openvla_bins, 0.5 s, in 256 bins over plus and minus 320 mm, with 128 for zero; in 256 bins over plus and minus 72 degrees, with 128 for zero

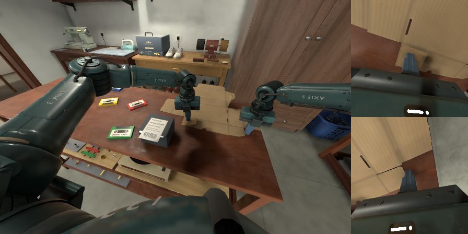R 330 66 536, 7 73 68, 91 24 -34, 0. L 65 6 594, 11 72 68, 98 3 -20, 0. Base. Head 17 41. Camera 415, 0 -75 -66

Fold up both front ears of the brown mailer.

125 121 123 135 113 145 0 128 128 128 128 128 128 0 128 128 128 128 128
